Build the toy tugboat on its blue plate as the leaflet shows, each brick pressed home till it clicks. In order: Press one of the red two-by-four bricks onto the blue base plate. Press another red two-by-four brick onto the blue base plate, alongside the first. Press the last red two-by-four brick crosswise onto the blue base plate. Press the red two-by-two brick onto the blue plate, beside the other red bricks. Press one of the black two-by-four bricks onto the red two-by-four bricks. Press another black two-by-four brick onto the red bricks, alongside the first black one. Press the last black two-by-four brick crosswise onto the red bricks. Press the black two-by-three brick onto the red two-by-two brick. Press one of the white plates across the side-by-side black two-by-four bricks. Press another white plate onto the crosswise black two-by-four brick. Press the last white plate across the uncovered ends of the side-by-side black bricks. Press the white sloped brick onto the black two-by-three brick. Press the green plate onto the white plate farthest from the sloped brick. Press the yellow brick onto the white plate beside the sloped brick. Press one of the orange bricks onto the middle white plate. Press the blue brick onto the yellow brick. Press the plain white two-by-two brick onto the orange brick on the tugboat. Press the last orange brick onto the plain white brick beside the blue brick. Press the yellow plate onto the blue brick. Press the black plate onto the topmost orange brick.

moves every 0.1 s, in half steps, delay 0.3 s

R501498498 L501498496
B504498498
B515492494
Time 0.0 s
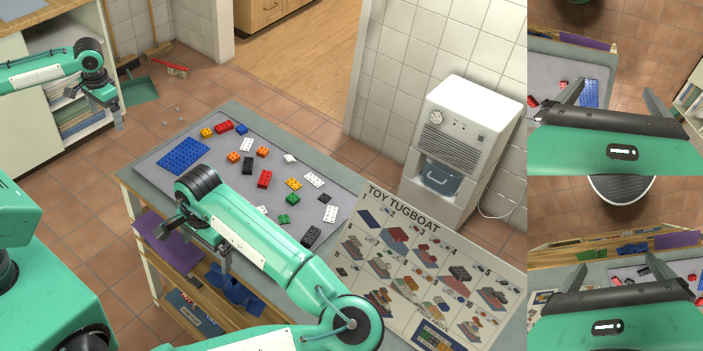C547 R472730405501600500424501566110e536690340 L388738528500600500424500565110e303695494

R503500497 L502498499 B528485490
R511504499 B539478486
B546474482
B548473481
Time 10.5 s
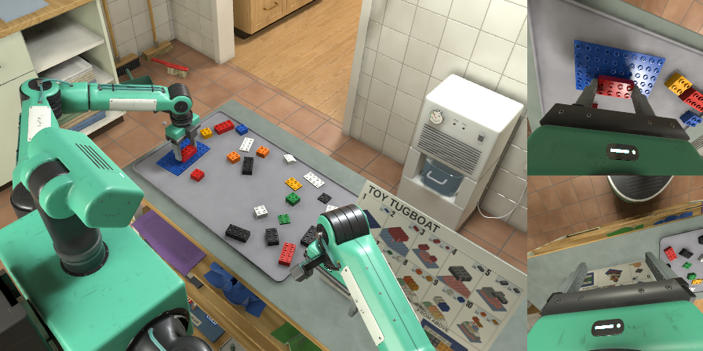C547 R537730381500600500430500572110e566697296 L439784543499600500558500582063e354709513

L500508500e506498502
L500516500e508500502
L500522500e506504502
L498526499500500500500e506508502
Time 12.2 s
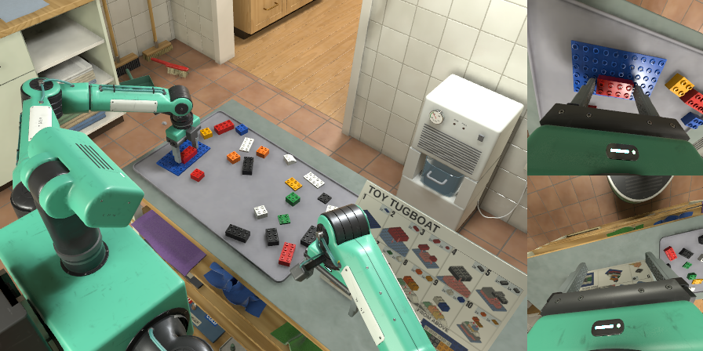C547 R537730381500600500430500572110e566697296 L439786543500600500558500582073e354709513

hold
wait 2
L499488498
L500478500
L507470506500502500500
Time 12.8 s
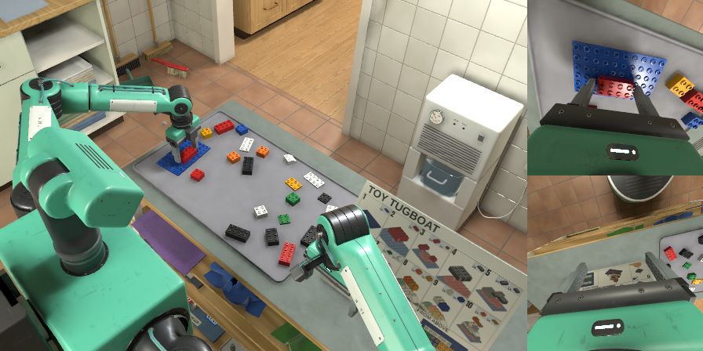C547 R537730381500600500430500572110e566697296 L439786543500600500558500582073e354709513

L514470516500506500500
L528478535500510500500
L543488554500516500500e562494517
L555496570500520500500
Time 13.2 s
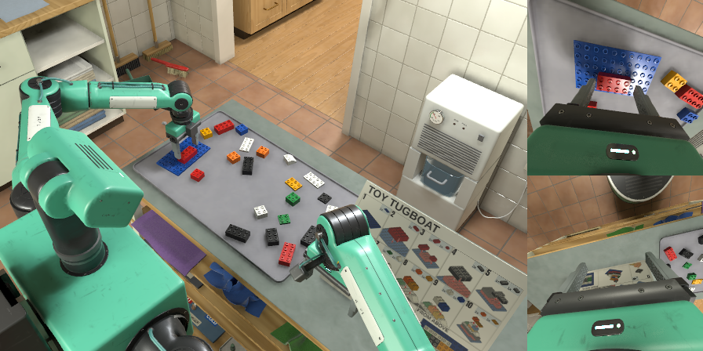C547 R537730381500600500430500572110e566697296 L440781544500600500559500581073e354708513

L565496579501522498500
L566500581502524499500
L566498583502524501500
L558498575502522501500e610506500
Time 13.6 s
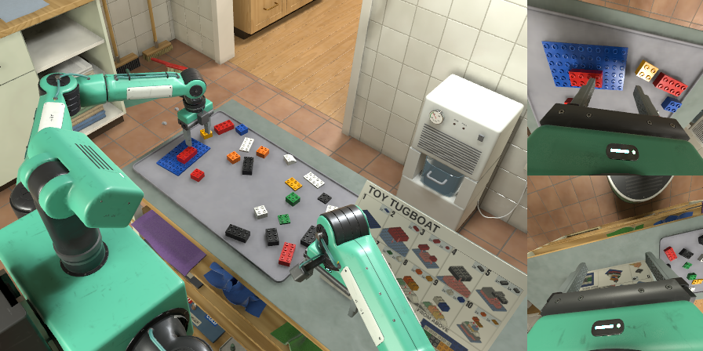C547 R537730381500600500430500572110e566697296 L450779557500600500568500573073e365707516

L549498562502518499500
L534496543502512499500
L520500524502508501500
L507498512
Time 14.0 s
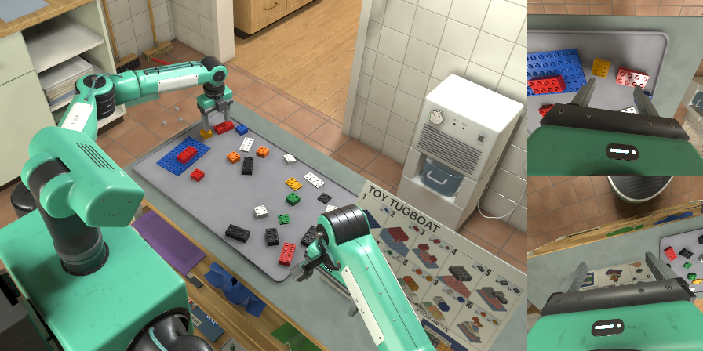C547 R537730381500600500430500572110e566697296 L463779574500600499580501561073e388709518

L501498502
hold
hold
hold
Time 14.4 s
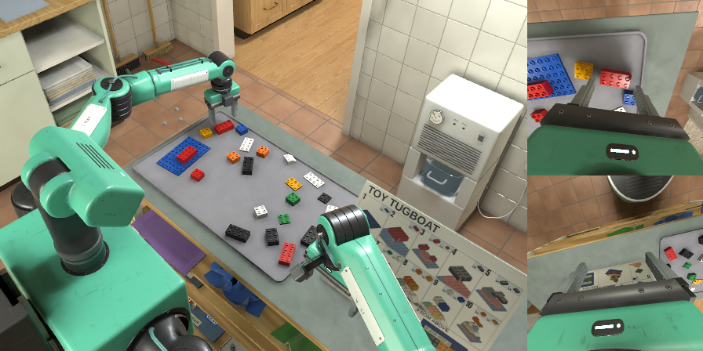C547 R537730381500600500430500572110e566697296 L467779579500600500583500556073e399710517

L498502499
L496508499
L497518497
L499524498
L498528499
L499528498
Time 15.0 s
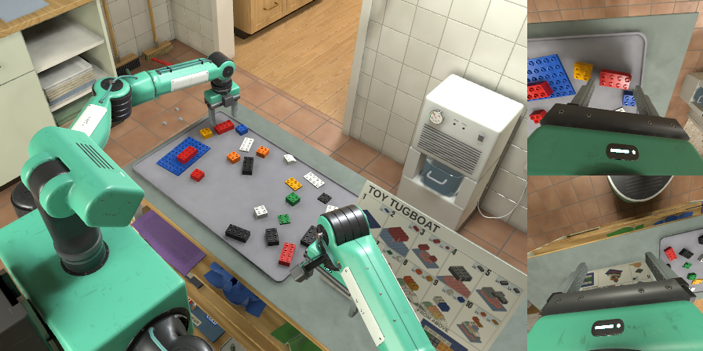C547 R537730381500600500430500572110e566697296 L467780579500600500582500557073e399711517

L499520498
L499512498
hold
hold
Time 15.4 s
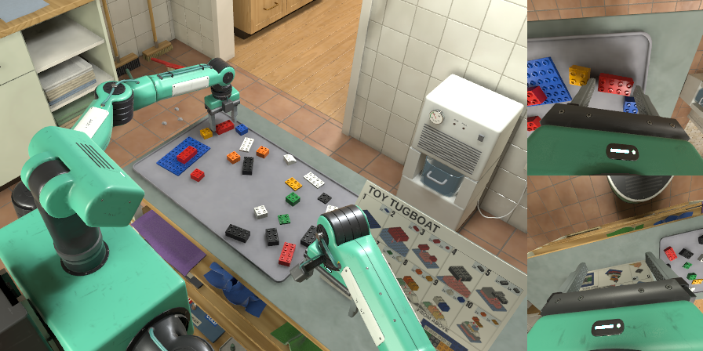C547 R537730381500600500430500572110e566697296 L467786579500600500582500557073e400714517

L499496498501500498478
hold
L498498499500500500500
hold
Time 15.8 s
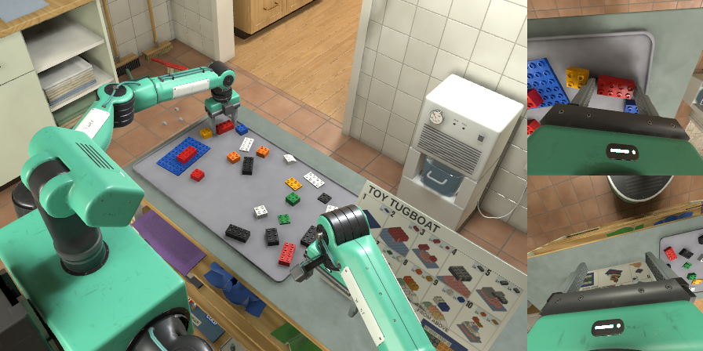C547 R537730381500600500430500572110e566697296 L467788579500600500582500557073e400715517

hold
hold
L499490498
L497478497
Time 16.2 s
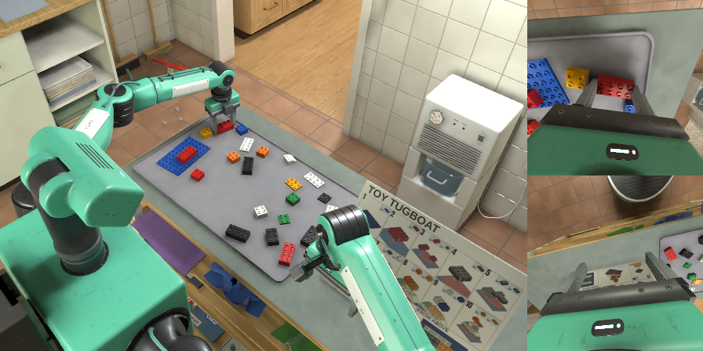C547 R537730381500600500430500572110e566697296 L467788579500600500583500557063e400715517

L492462491500498500500
L484454483500496500500e472472504
L466458472500490500500
L449468459498486499500
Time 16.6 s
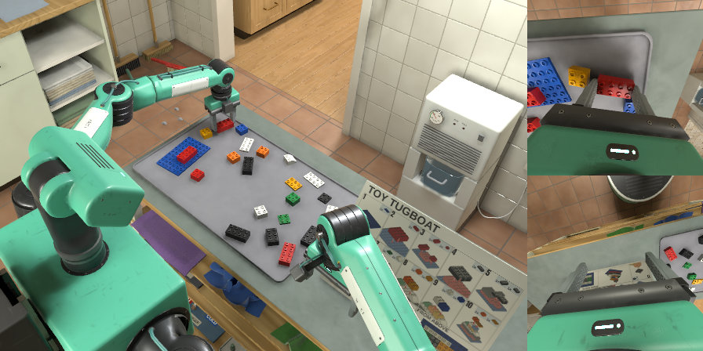C547 R537730381500600500430500572110e566697296 L467785579500600500582500557063e399714517

L435482444498482499500
L425492435498480499500
L420498430498478499500e398490492
L420498430498478501500
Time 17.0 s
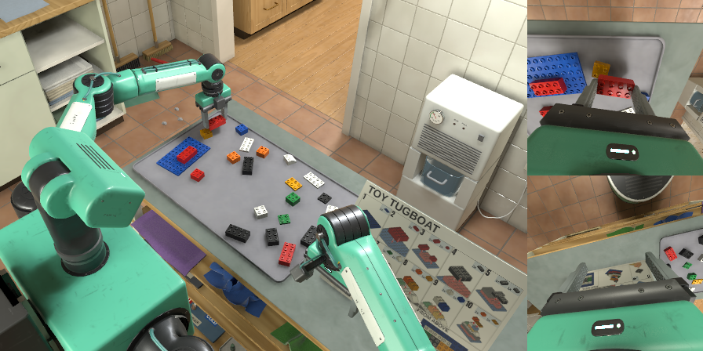C547 R537730381500600500430500572110e566697296 L459778572500600501578500563063e387709518

L424498431498478501500
L431500437500480500500
L445506451500484500500
L460514466498490501500
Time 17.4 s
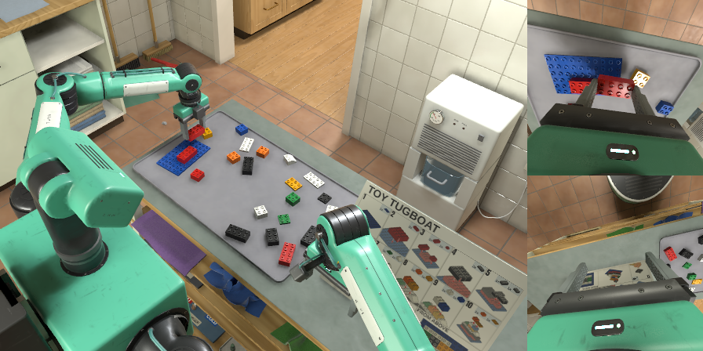C547 R537730381500600500430500572110e566697296 L443777558500600500566500575063e364706516

L478524481498494501500
L490530491
L497524497
L499514498
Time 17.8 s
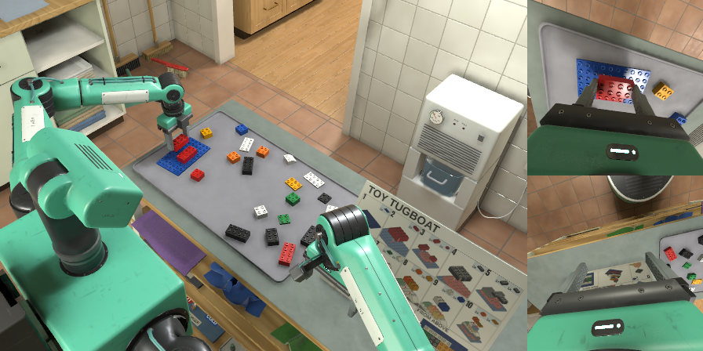C547 R536730381500600500430500572110e566697296 L432779549500600500558500581063e349707512

hold
hold
hold
hold
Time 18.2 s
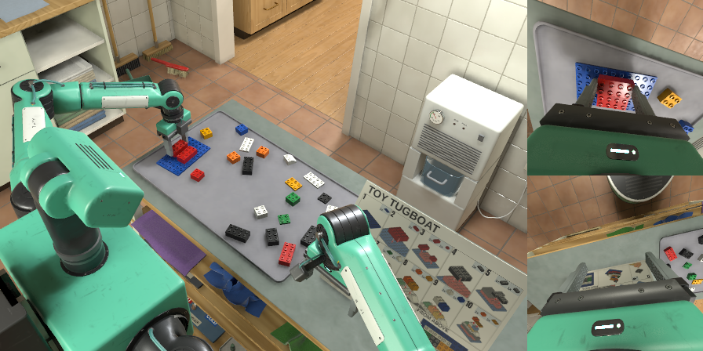C547 R537730381500600500430500572110e566697296 L431784548500600500558500582063e349709511

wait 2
L503500497
L507500496
L505500495
L503502497
hold
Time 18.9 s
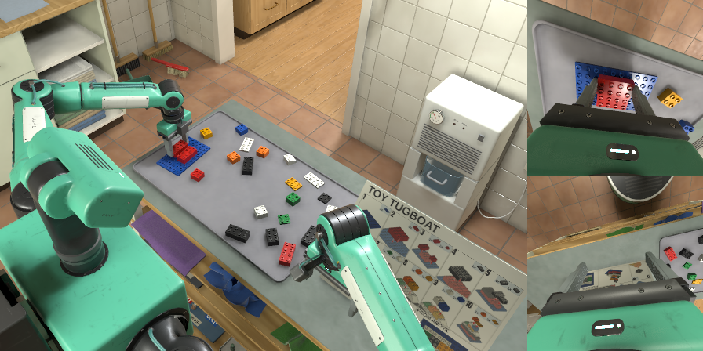C547 R537730381500600500430500572110e566697296 L432784548500600500558500582063e349709512

L499502498
L499502498
L499502498
L499510498e509496505
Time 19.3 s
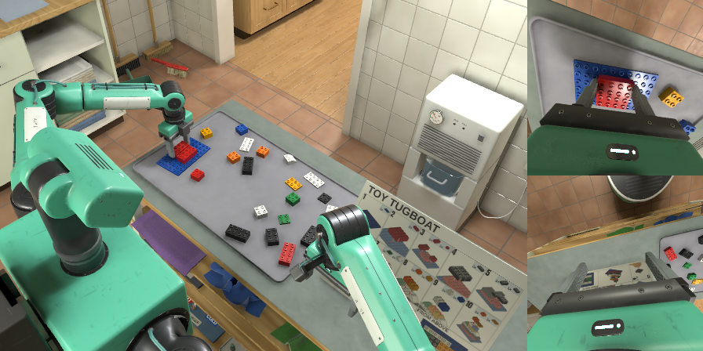C547 R537730381500600500430500572110e566697296 L433785548500600500558500582063e350709512

L499518498
L499522498
L499526498
L499528498
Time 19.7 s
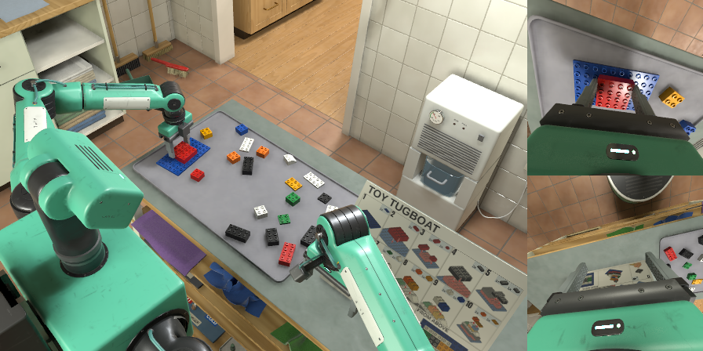C547 R536730380501600500430500572110e566698296 L433786547500600500558500582063e350709512

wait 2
L499514498
L499506498
L499502498
L499498498500500500510
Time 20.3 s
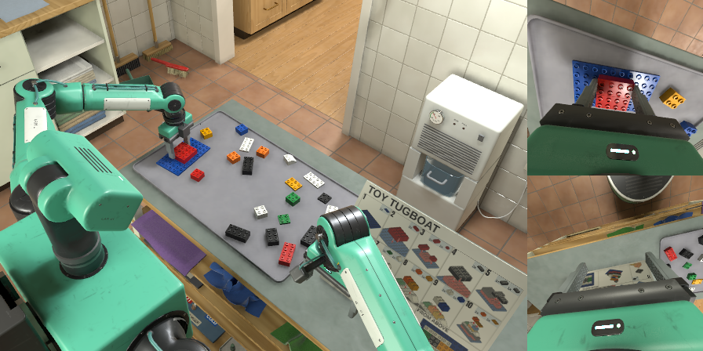C547 R537730380500600500430500572110e566698297 L433786547500600500558500582063e351709512

hold
hold
hold
hold
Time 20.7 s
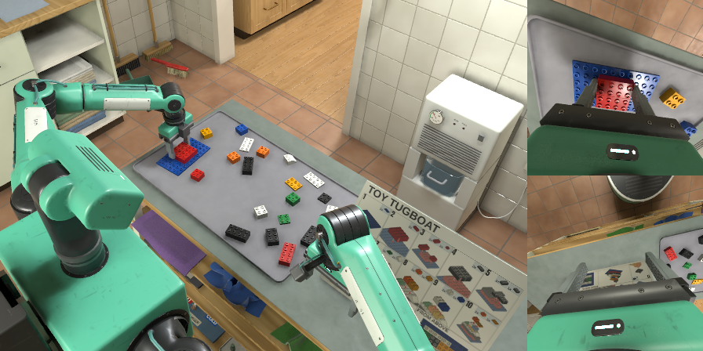C547 R537730381500600500430500572110e566698296 L433786547500600500558500582068e350709512

hold
L498488499
L501478498
L507468490
L515466477500498500503
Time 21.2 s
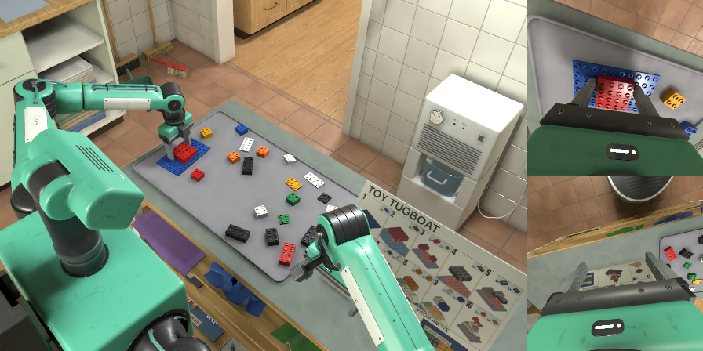C547 R537730381500600500430500572110e566698296 L433786547500600500558500582073e350709512

L530474461500496500500
L545488444500496500500
L560496428500494500500
L570498416500492500500e551496517
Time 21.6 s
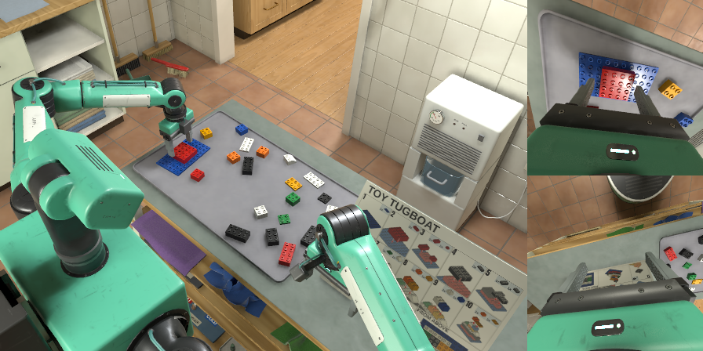C547 R537730381500600500430500572110e566698296 L435780545500600500557500582076e350707512

L571498412500492500500e560494517
L571498412500492500500e565496514
L570498414498492499500e571502514
L570498414498492499500e575502513
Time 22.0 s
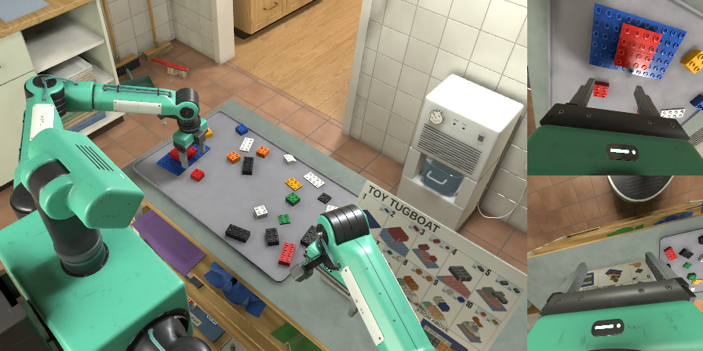C547 R537730381500600500430500572110e566698296 L449779529500600501553500585076e357707514

L570498414500492500500
L571498412500492500500
L571498412500492500500
L568500413500492500500e592500499
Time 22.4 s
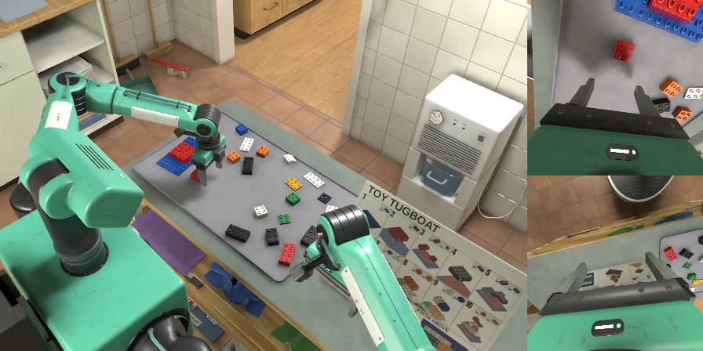C547 R537730381500600500430500572110e566697296 L464779511500600500547500588076e371707517

L570498414500492500500
L570498414499494498500
L568500413498494499500
L570498416500492500500e598506478
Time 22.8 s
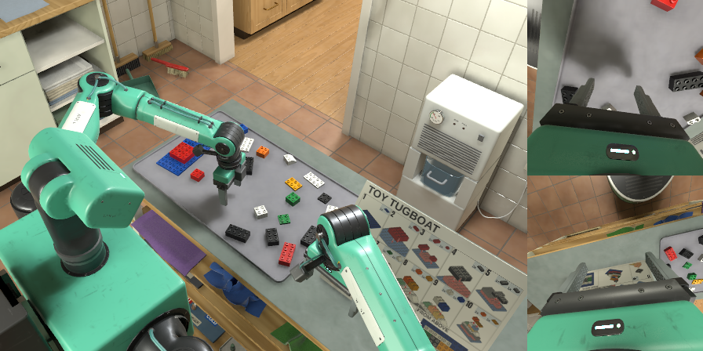C547 R537730381500600500430500572110e566697296 L480779492500600501542500591076e390707518

L570498414501492498500e602498471
L570498414501492498500
L568498413500492500500
L567496417500492500500
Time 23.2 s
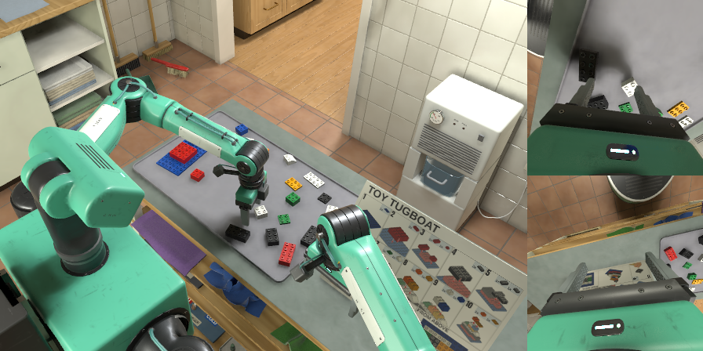C547 R537730381500600500430500572110e566697296 L496779474500600500537500593076e411709515

L561498426499494498500
L551498438499494498500
L533498455e549502468
L518498472500498500500e528496481
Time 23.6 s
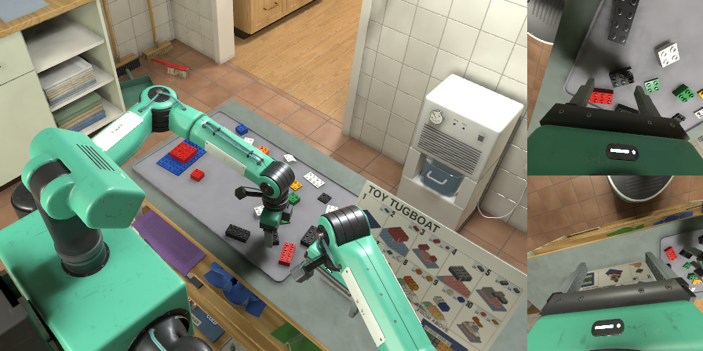C547 R537730380500600500430500572110e566697296 L511779456499600501531500595076e432709506

L507498490
hold
hold
hold
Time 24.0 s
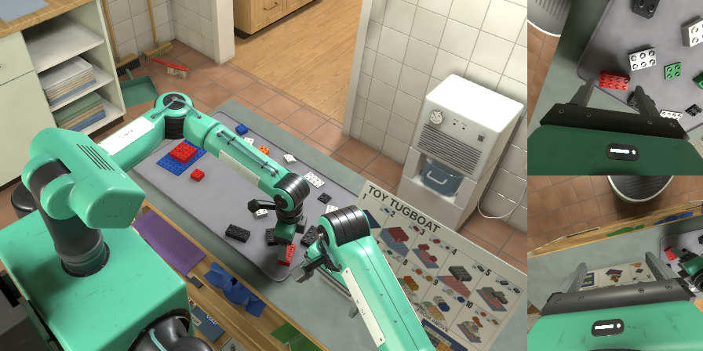C547 R537730380500600500430500572110e566697296 L518779447500600500529500596076e443710500

hold
hold
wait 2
L496498501
hold
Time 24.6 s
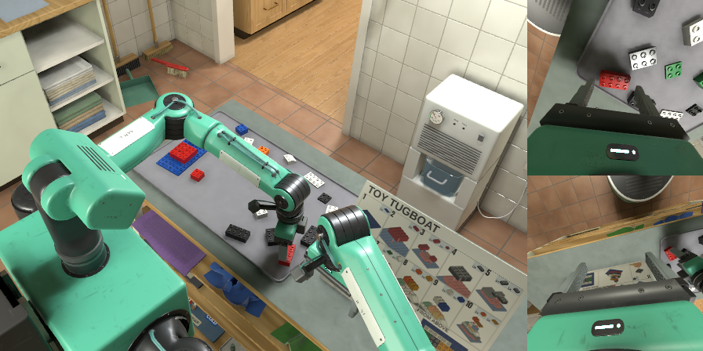C547 R537730380500600500430500572110e566698296 L518779447500600500529500596076e443710499

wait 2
L498506499
L501516498
L501528498
L498536499
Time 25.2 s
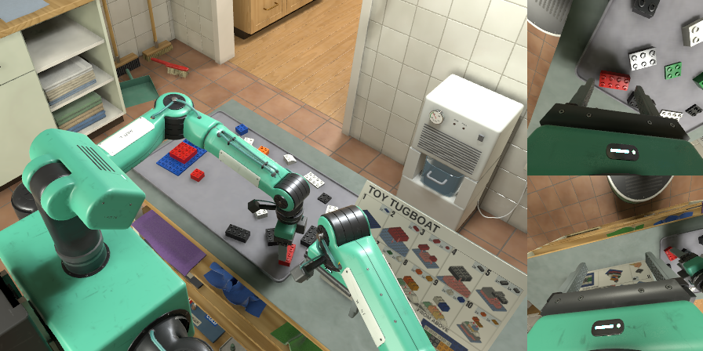C547 R537730380500600500430500572110e566698296 L518779447500600500529500596076e443710500

L498530499
L498520499
L498508499
hold
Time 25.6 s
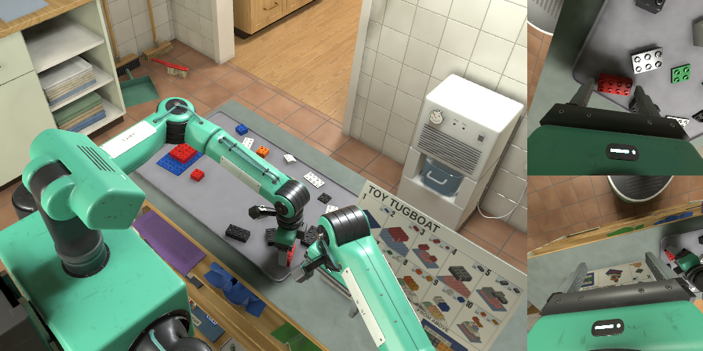C547 R537730380500600500430500572110e566698296 L518786447500600500529500596076e443713499

hold
L498498499501498498475
hold
L496498501500500500500
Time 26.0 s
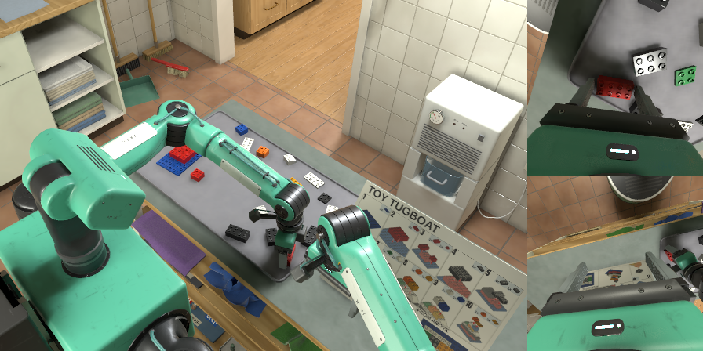C547 R537730380500600500430500572110e566698296 L519788447500600500529500596076e444715499

hold
L498498499
hold
hold
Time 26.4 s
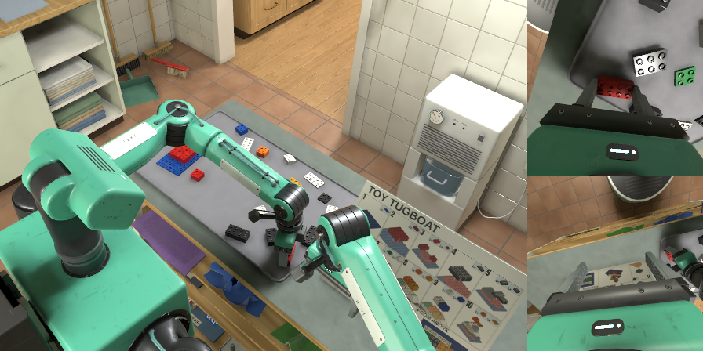C547 R537730380500600500430500572110e566698296 L518788447500600500528500596063e444715499

hold
L498490501
L496478501
L491462508500498500500
L484454518500494500500
L471458537500488500500e466476524
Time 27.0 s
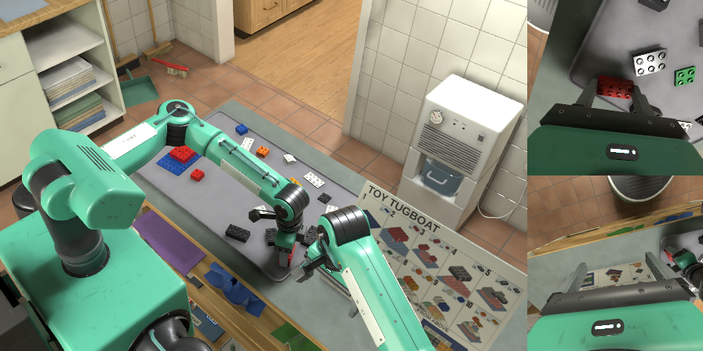C547 R537730380500600500430500572110e566698296 L519787447500600500528500596063e444715499

L459470555500482500500e449480533
L448484575500476500500e432484541
Re501506504 L439496584500472500500
L438496588500472500500
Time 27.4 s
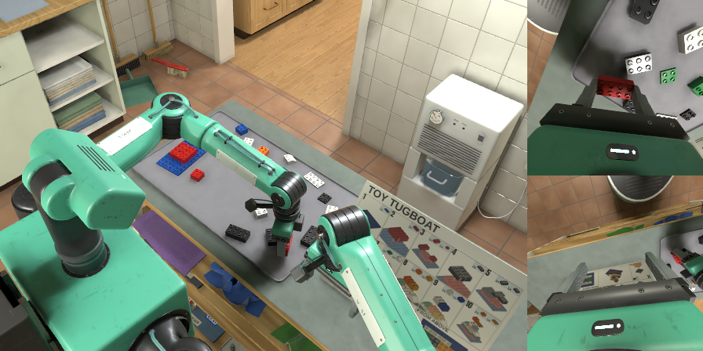C547 R537730380500600500430500572110e566697296 L515779451500600500524500597063e439710502

L436498588500470500500
L436502588500470500500
L437498590500472500500
L437498590499472502500
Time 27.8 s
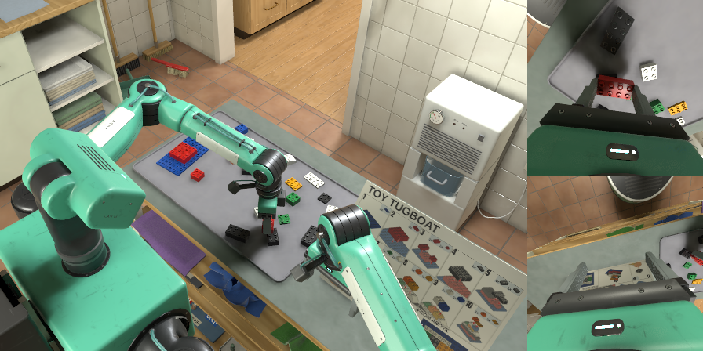C547 R537730381500600500430500572110e566697296 L504777468501600500505500600063e422707511

L437498590500470500500
L438498588500470500500e422494511
L438498588500470500500e427494506
L438498588502470501500e431500503
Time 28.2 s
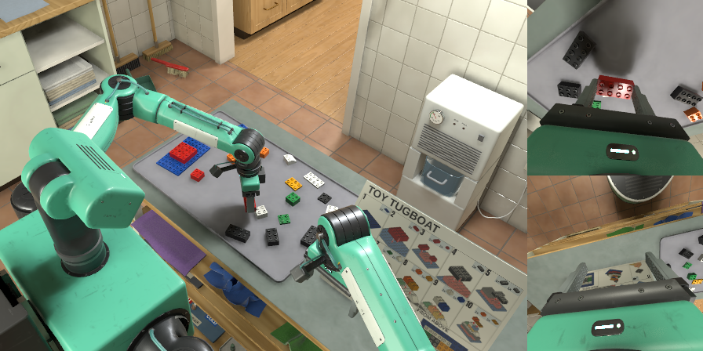C547 R537730381500600500430500572110e566698296 L490777488500600500483500599063e403708517

L436500588502472501500e431498501
L438500588500472500500
L438498588500470500500
L438498588500470500500
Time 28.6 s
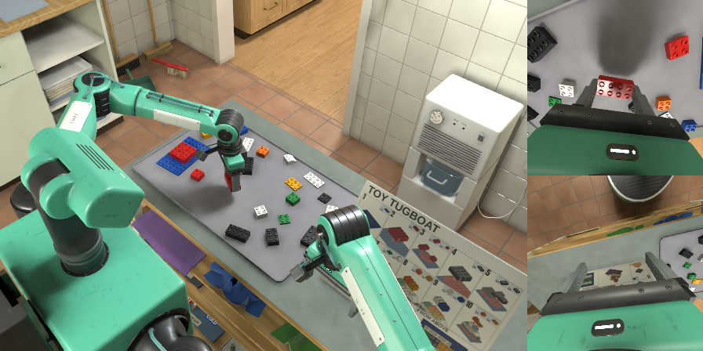C547 R537730381500600500430500572110e566697296 L477777507500600500461500592063e386708518

L438498588500470500500
L438498588502472501500e460494495
L439498589502472501500
L442496586502472501500
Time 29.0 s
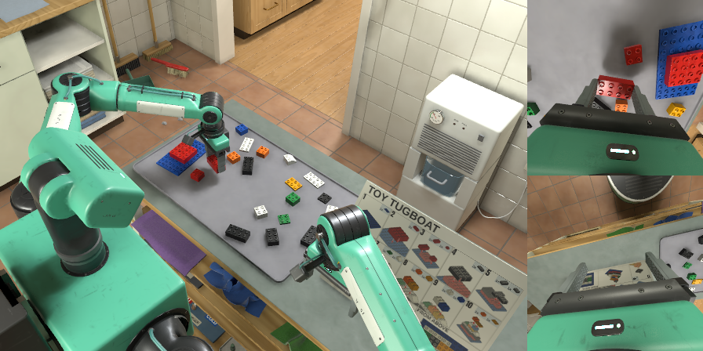C547 R537730381500600500430500572110e566697296 L463777526500600500442501581063e372708517

L445500576500474500500
L456506560500480500500
L467512543500486500500
L483520524502492501500
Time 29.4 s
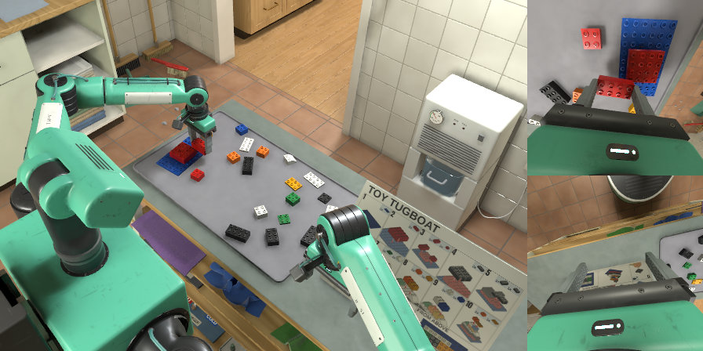C547 R537730381500600500430500572110e566697296 L450777545500600500426500567063e363707516

L493526509502496501500
L498524501
L498516499
hold
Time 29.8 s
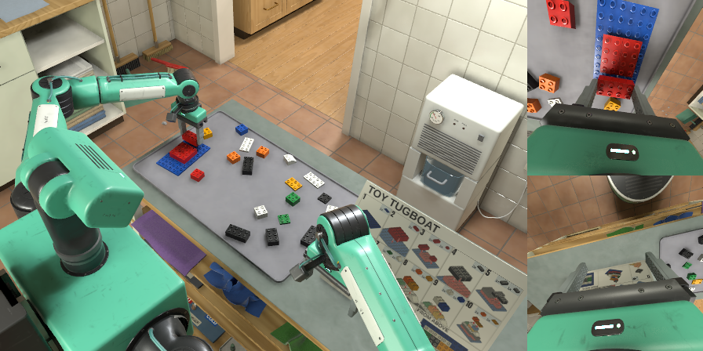C547 R537730381500600500430500572110e566697296 L443780556500600500419500558063e361709515

hold
hold
hold
hold
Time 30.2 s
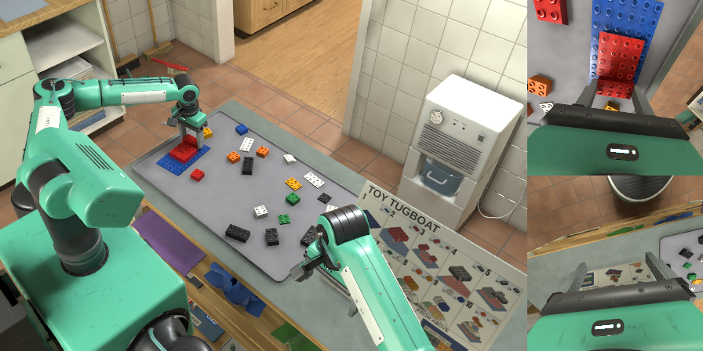C547 R537730381500600500430500572110e566697296 L442784556500600500418500558063e361710515

L501498496
hold
L501496496
hold
L499498498
hold
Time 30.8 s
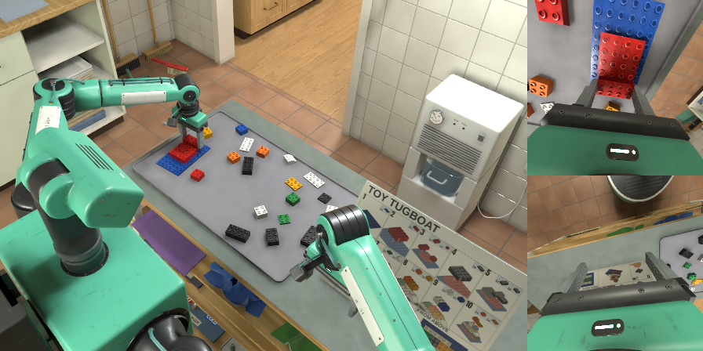C547 R537730381500600500430500572110e566697296 L443784556500600500418500558063e361710515

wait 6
L499498496
L500500494
L500502494e506496502
L497502495
L499500498
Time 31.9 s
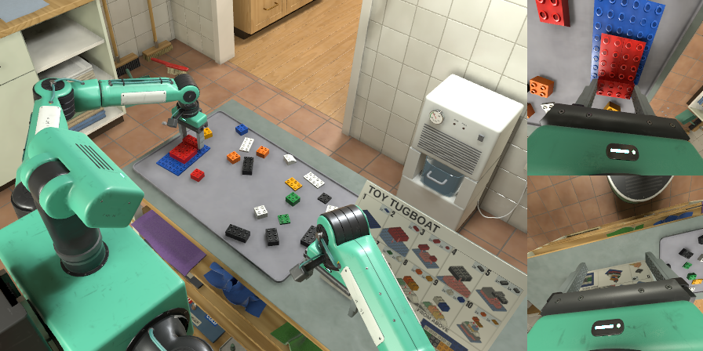C547 R537730381500600500430500572110e566697296 L443784555500600500418500558063e361710515

L498502499
hold
L499504498
L499510498
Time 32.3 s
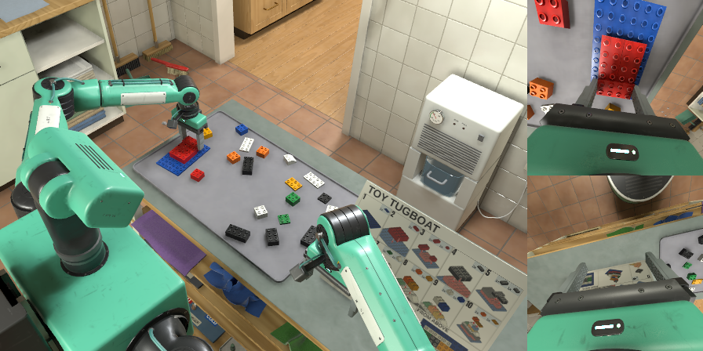C547 R537730381500600500430500572110e566697296 L443785555500600500418500558063e361710515

L499518498
L499524498
L499528498
L499528498
hold
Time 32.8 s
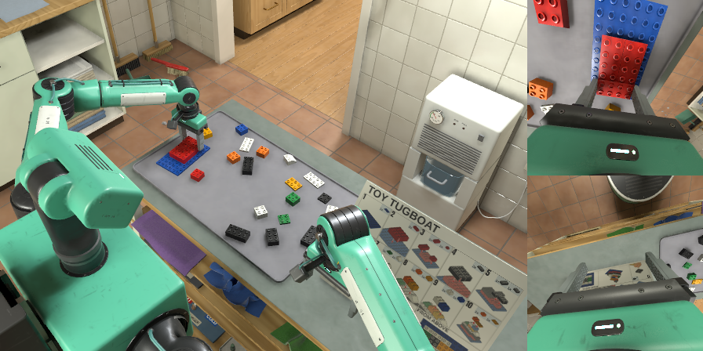C547 R536730380500600500430500572110e566697296 L443786555500600501418500558063e361710515

hold
L499514498
L499506498
L499502498
L499498498498500499510
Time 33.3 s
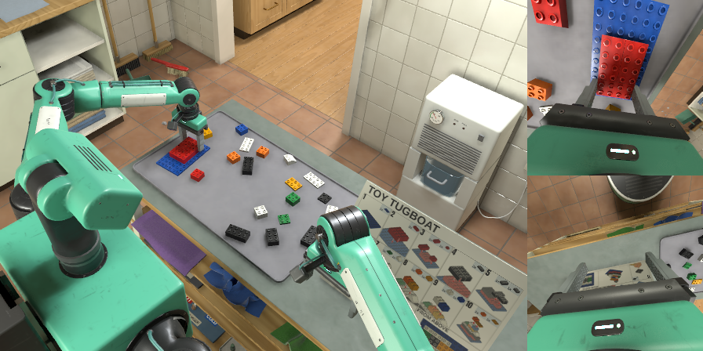C547 R537730380500600500430500572110e566697296 L443786555500600501418500558063e361711515

L499496498
hold
hold
hold
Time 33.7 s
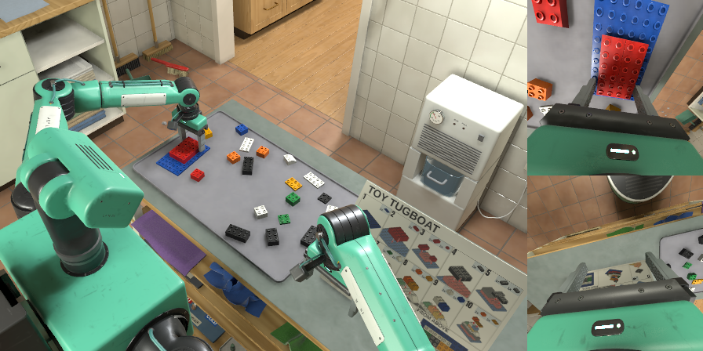C547 R537730381500600500430500572110e566698296 L443786555500600500418500558073e361711515

hold
L498490499
L499478498
L501468488
L503466474500498500470
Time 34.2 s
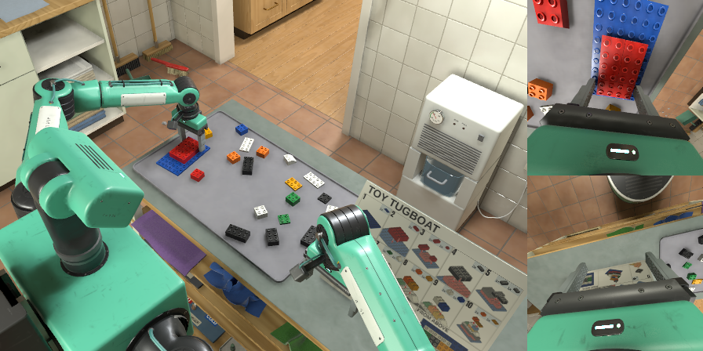C547 R537730381500600500430500572110e566697296 L443786555500600500418500558073e361711515

L509476453
L513488431e494488500
L515496411500498500500
L518496399
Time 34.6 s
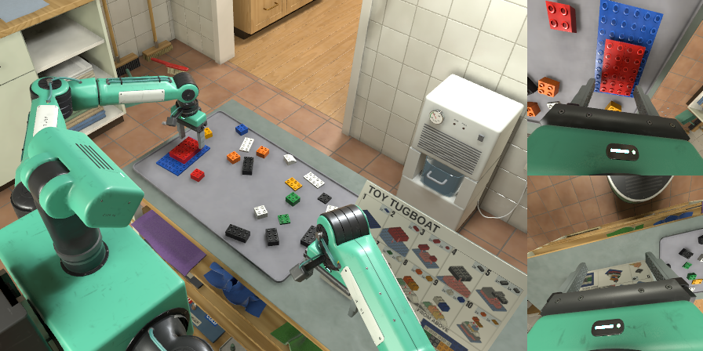C547 R537730381500600500430500572110e566697296 L443781552500600500418500557067e359709515

L517498403500498500500
L515500419
L510500444
L505498466
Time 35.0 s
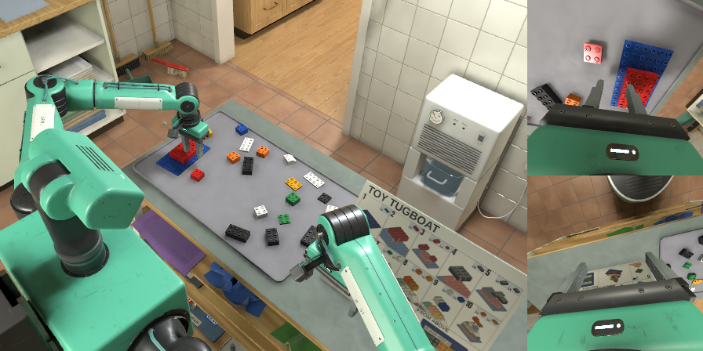C547 R537730381500600500430500572110e566698296 L447779535501600500417500556043e357708514

L501498484
L500498494
hold
hold
